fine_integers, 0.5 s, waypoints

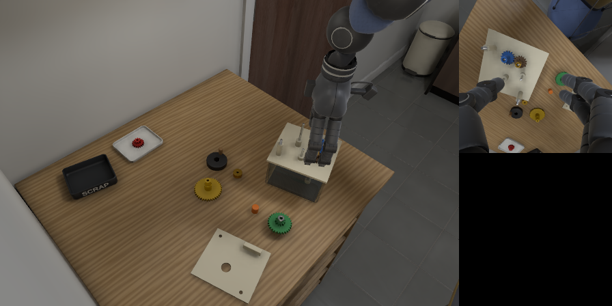R 564 -117 209, 0 1 -100, -52 85 1, 96, tips 0 -65 177, 15 54 178, -15 54 178. Base. Camera 387 428 754, 41 -53 -74, -77 -63 3
56365,-11717,20902,-8507,30212,174,9646,0,-6521,17672,1517,5366,17806,-1517,5384,17806,0,0,0

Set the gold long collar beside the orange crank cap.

57054,-15748,19154,-11673,29132,62,5757,0,-4659,17322,1517,2991,16003,-1517,2975,16001,-4,0,-4
